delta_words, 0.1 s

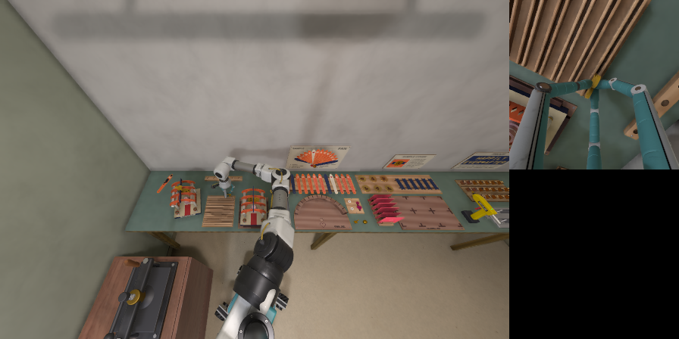R -195 1102 592, 0 100 0, 1 0 100, 1, tips 0 -9 199, 4 4 199, -4 4 199. Base. Head -59 53. Camera 1152, 0 80 60, 100 0 0

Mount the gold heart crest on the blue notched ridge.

R up 6 open 13t500516494i481487491m517488491 B500500500 E501500
